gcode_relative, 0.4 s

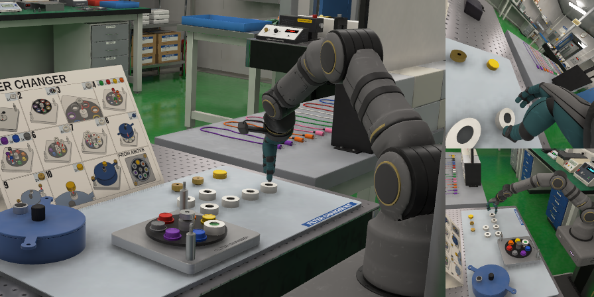R 554 -340 56, 0 0 -100, 58 -81 0, 46, tips 12 10 104, 20 69 105, 5 69 105. Base. Camera -357 995 537, 60 -76 -26, -78 -63 4

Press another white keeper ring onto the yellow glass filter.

G91 G1 X0.0 Y0.0 Z-17.9 A0.0 B0.0 C0.0 S35.5
M100 (thumb) -0.1 5.9 0.0
M100 (index) 0.0 -5.2 0.0
M100 (middle) 0.0 -4.8 0.0
